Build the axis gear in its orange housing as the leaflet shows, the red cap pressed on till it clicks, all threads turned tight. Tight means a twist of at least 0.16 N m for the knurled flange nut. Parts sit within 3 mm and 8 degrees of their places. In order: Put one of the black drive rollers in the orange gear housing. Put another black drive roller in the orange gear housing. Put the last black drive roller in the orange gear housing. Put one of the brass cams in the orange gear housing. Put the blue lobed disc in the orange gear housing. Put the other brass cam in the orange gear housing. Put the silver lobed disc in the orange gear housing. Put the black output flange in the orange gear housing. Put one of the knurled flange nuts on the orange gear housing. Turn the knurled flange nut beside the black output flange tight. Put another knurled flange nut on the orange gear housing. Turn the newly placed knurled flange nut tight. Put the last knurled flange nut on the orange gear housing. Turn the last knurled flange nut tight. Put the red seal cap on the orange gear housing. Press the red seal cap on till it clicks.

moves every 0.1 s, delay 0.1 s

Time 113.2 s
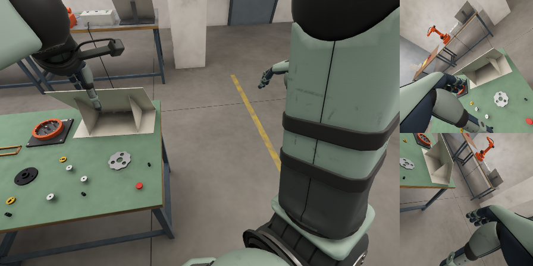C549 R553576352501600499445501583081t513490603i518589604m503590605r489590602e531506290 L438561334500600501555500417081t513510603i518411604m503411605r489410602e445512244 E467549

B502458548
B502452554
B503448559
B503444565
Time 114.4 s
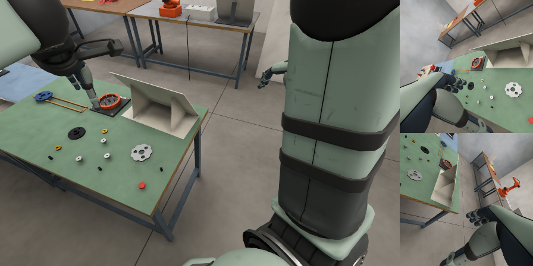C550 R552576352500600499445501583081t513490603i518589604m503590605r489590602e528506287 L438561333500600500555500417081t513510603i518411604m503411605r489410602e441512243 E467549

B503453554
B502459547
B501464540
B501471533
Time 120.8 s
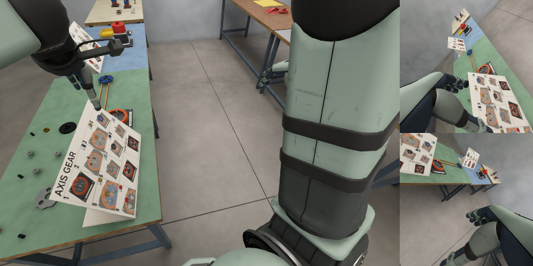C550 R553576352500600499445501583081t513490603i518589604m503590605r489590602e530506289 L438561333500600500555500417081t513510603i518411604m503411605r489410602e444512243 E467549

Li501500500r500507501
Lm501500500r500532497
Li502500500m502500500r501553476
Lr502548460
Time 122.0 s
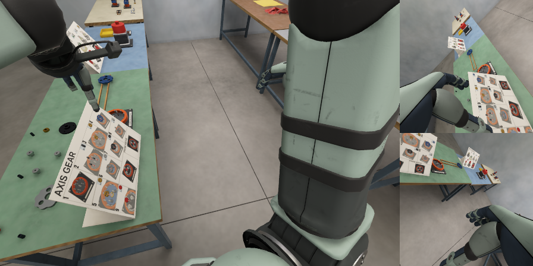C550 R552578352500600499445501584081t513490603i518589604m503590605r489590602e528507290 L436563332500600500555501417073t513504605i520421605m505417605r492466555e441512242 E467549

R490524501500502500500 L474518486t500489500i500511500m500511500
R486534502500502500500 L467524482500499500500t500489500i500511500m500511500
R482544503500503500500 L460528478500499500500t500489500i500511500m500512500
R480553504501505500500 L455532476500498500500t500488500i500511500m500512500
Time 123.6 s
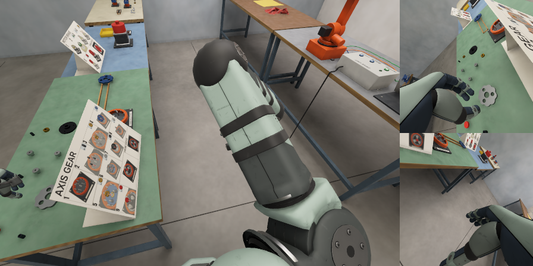C550 R530640358500600499460501592081t513490603i518589604m503590605r489590602e509539319 L370624298500600500562500421020t512477604i520444605m505444605r492466555e392536221 E467549

L464548481
L463549481500499500500
L464548481500499500500
L465548481500498500500
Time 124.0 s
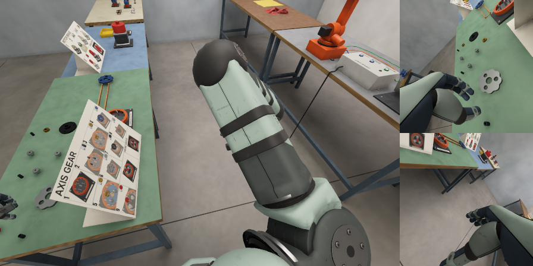C549 R530640358500600499460501592081t513490603i518589604m503590605r489590602e510538319 L356642292500600500563500423021t512478605i520444605m505444606r492466555e387546220 E467549

L468545482
L472540484501499501500
L479533488
L488525493e497526504
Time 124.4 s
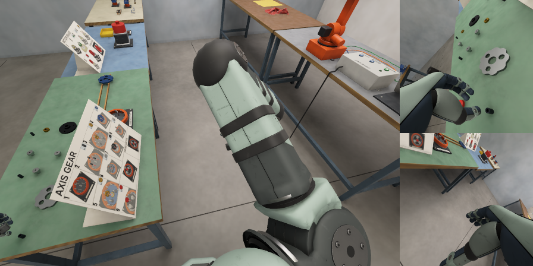C549 R530639358500600499460501592081t513490603i518589604m503590605r489590602e510538319 L342662284500600500565500424021t512478605i520444605m505444606r492466555e383563222 E467549

R502500500 L495516497
hold
hold
hold
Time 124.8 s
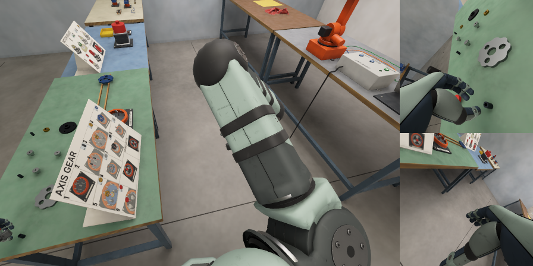C549 R530639358500600499460501592081t513490603i518589604m503590605r489590602e510538319 L340666284500600501565501424021t512478605i520444605m505444606r492466555e382567222 E467549

hold
L501499499
R502499499 L502498499
hold
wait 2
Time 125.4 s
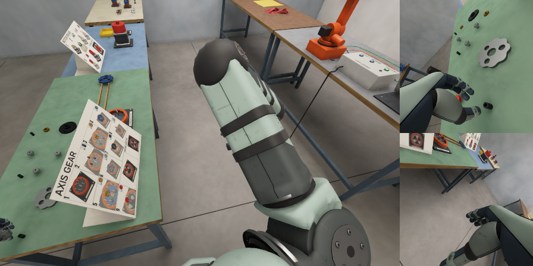C549 R530639358500600499460501592081t513490603i518589604m503590605r489590602e510538319 L340666284500600501565501424021t512478605i520444605m505444606r492466555e382567222 E467549

R501500499 L503507499
L504515499
L504518500
L503517500
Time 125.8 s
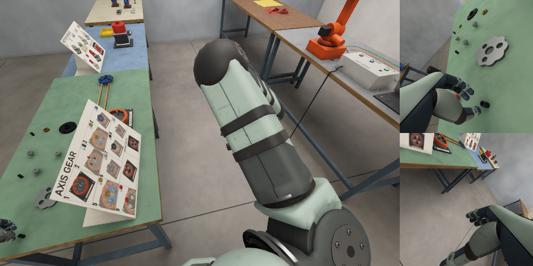C549 R530639358500600499460501592081t513490603i518589604m503590605r489590602e510538319 L341669283500600501565501424021t512478605i520444605m505444606r492466555e382569223 E467549

L502514500
L502511500
L501505499
L501502499
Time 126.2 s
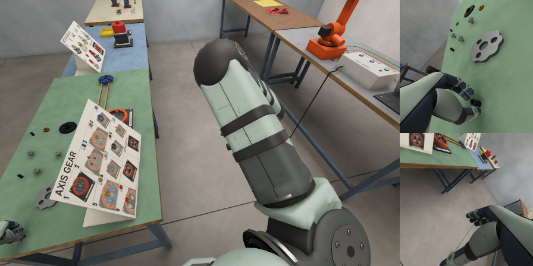C549 R530639358500600499460501592081t513490603i518589604m503590605r489590602e510538319 L342676284500600501565501424021t512478605i520444605m505444606r492466555e383574225 E467549

hold
hold
Lt500497500i500502500m500502500
Lt500494500i500505500m500506500
hold
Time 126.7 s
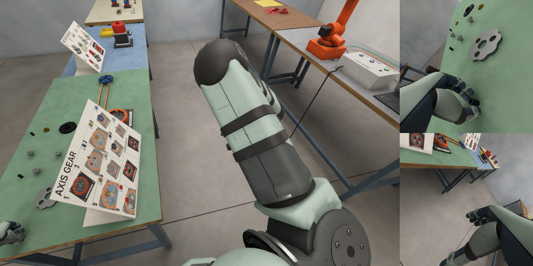C549 R530639358500600499460501592081t513490603i518589604m503590605r489590602e510538319 L341676284500600501565501424019t512477605i520444605m505445606r492466555e383575225 E467549

Lt500495500i500505500m500506500
Lt500495500i500505500m500506500
Lt500495500i500505500m500506500
Lt500495500i500506500m500506500
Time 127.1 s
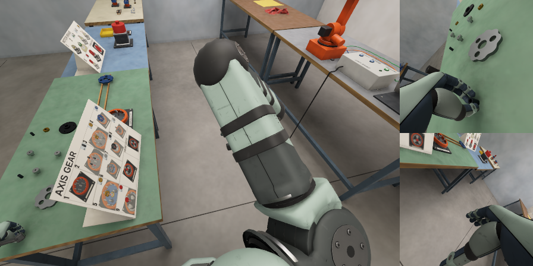C549 R530639358500600499460501592081t513490603i518589604m503590605r489590602e510538319 L341676284500600501565501424008t512471605i520450606m505451606r492466555e383575225 E467549

Lt500497499i499502499m500502499
Lt501493497i499503498m500503497r500500499
L501499499t501489496i498503498m500504497r500500497
L501498499
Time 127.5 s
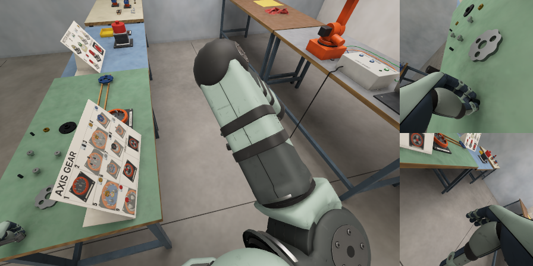C549 R530639358500600499460501592081t513490603i518589604m503590605r489590602e510538319 L341676284500600501565501424005t512470605i520452605m505454606r492466555e383575225 E467549

L501492499t501491497i499504499
L501485500r500500498
L500475504t501492497r500500498
L499470509
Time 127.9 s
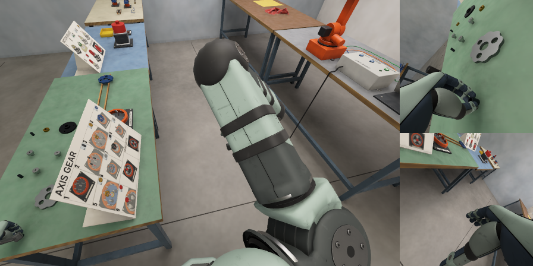C549 R530639358500600499460501592081t513490603i518589604m503590605r489590602e510538319 L342672284500600501565501424003t513469604i520451606m506453606r492466552e383570224 E467549

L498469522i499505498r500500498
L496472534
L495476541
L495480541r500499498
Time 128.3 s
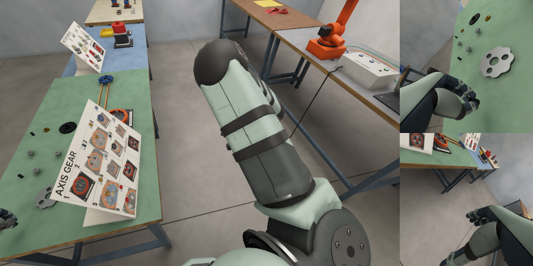C549 R530639358500600499460501592081t513490603i518589604m503590605r489590602e510538319 L340660294500600501565501424003t513469604i520452605m506454605r492466550e385566232 E467549

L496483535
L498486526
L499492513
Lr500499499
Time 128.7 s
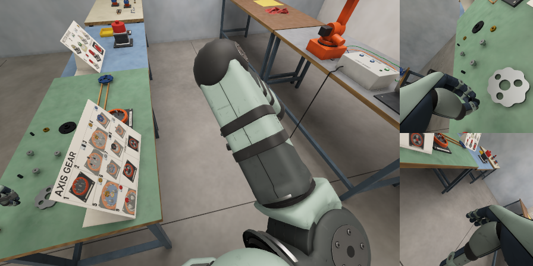C550 R530639358500600499460501592081t513490603i518589604m503590605r489590602e510538318 L338654308500600501565501424003t513469604i520452605m506454605r492465548e389568240 E467549

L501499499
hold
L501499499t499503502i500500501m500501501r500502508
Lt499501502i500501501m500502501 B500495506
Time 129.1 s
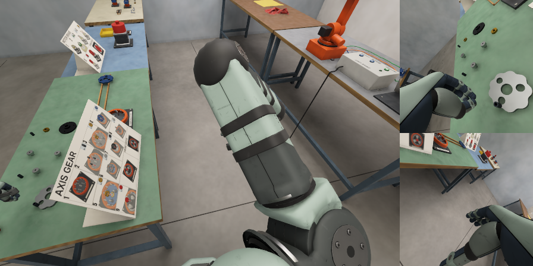C550 R530639358500600499460501592081t513490603i518589604m503590605r489590602e510538319 L338654308500600501565501424000t513464602i520455604m505457604r492464547e389568240 E467549

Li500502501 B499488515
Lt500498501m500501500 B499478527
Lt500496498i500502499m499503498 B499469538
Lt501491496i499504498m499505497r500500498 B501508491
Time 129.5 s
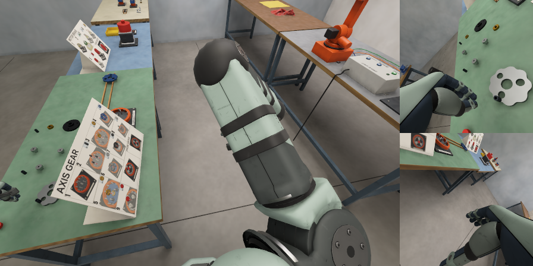C549 R531639358500600499460501592081t513490603i518589604m503590605r489590602e511538320 L338654308500600501565501424000t513465605i520456605m506457606r492466555e392568240 E467549

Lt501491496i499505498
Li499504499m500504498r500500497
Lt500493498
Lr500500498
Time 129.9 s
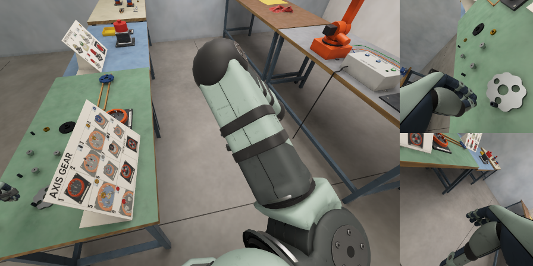C549 R530638358501600499460501592081t513490603i518589604m503590605r489590602e510538319 L337654308500600501565501424000t513463604i520457605m505459605r492466553e390568240 E467549

Lr500500498
Lr500500498
Lr500500498
Lr500500498
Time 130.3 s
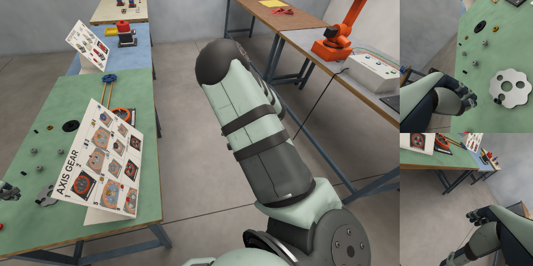C550 R530640358500600498461502592081t513490603i518589604m503590605r489590602e509538318 L338653308499600501565501424000t513463604i520457605m505459605r492466550e388568239 E467549

Lt501493497r500499498
R499499498 L499500498m499503499r500499498 B500500500
hold
Lr500499499
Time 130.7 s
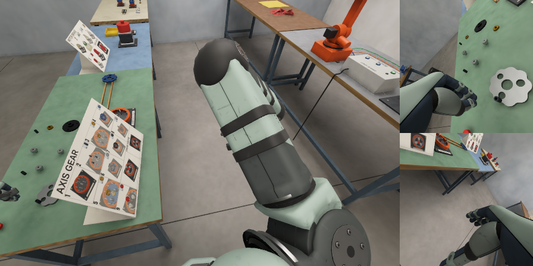C549 R530639358500600499460501592081t513490603i518589604m503590605r489590602e511538319 L338654308500600501565501424000t513463604i520457605m505459605r492465548e390568241 E467549

Lr500499499
hold
L501502500t500495498i500502499m500502499
L502511502t500502499i500497500m500496500r500501503
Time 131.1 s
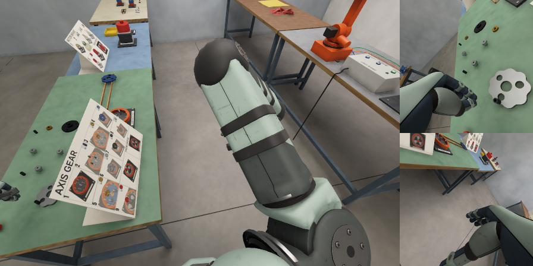C550 R530640358500600499460501592081t513490603i518589604m503590605r489590602e510538319 L338654308500600501565501424000t513463604i520457605m504459605r492464547e389568240 E467549

L504520506500501500500t500511500i501488501m501488500r500500505
L505529510500502500500t500515501i501487501m501484501r500500506
L506532510i500489500r500501505
L505530506m500494500r500501504
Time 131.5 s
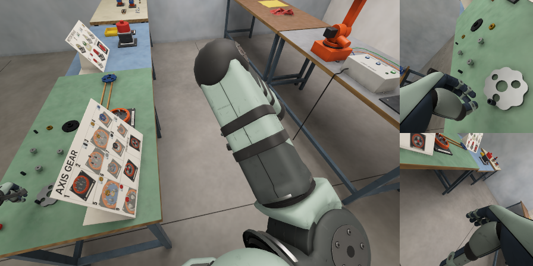C550 R530639358500600499460501592081t513490603i518589604m503590605r489590602e510538319 L339663312500600500564500423015t513474604i521446606m505447605r492465552e392579245 E467549

L503524503r500501503
L502518501t500501500
L501511499
L501505498
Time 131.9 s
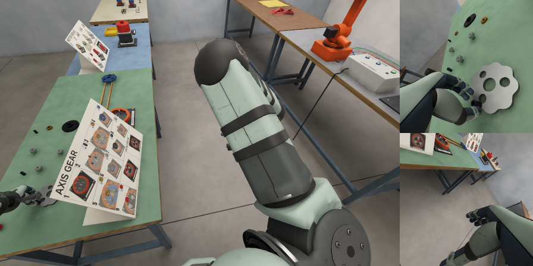C550 R530639358500600499460501592081t513490603i518589604m503590605r489590602e510538319 L339673313500600500564500423023t513478604i520443605m505443605r492466556e395588247 E467549

Li500501500
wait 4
L501498498
hold
hold
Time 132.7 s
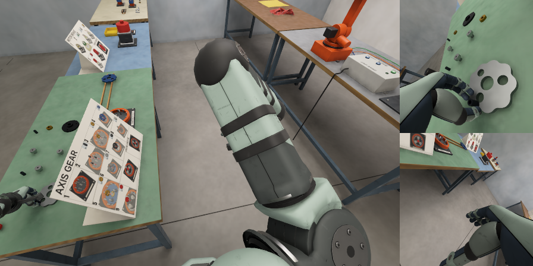C550 R530639358500600499460501592081t513490603i518589604m503590605r489590602e510538319 L339674313500600501564501423022t513478604i520444605m505443605r492466556e396590247 E467549

L502499498500501500500
hold
hold
L501498497
L500498496
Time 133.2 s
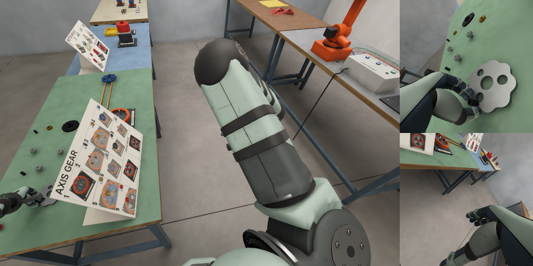C550 R530639358500600499460501592081t513490603i518589604m503590605r489590602e510538319 L339674313500600501563500422022t513478604i520444605m505443605r492466556e396589247 E467549

hold
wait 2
Lt500497500i500503500m500502500
Lt500495500i500505500m500505500
Li500505500
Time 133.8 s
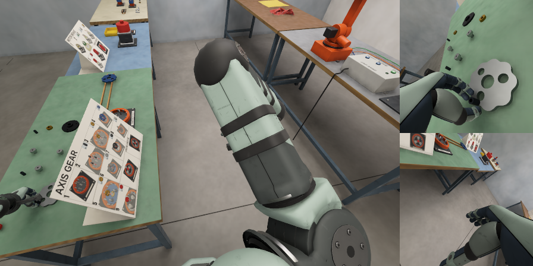C550 R530639358500600499460501592081t513490603i518589604m503590605r489590602e510538319 L339674313500600501563501422021t513478604i520444605m505444605r492466556e395589247 E467549

Lt500496500i500505500m500505500
Lt499496500i500505500m500505500
Lt499496500i500505500m500505500
Lt500496500i500506500m500505500
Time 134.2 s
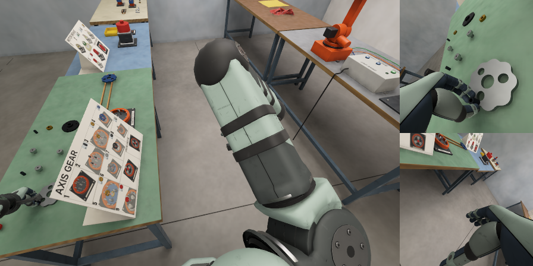C550 R530639358500600499460501592081t513490603i518589604m503590605r489590602e510538319 L339674312500600501563501422009t513472604i520451606m505450605r492466556e395589247 E467549

Lt500495500i500506500m500505500
Lt500498499i499502499m500501499
Lt501494498i499502498m500502498r500500499
Lt501490497i498503498m500503498r500500497
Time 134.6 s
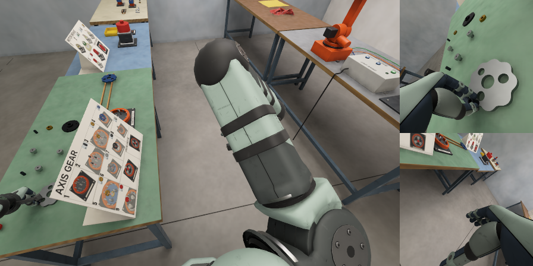C550 R530639358500600499460501592081t513490603i518589604m503590605r489590602e510538319 L339674313500600501563501422004t512471605i521455606m505453606r492466556e395589247 E467549

hold
L502497499i499505498
L502493499t501493497m500504498r500500498
L501487498m500505498r500500498
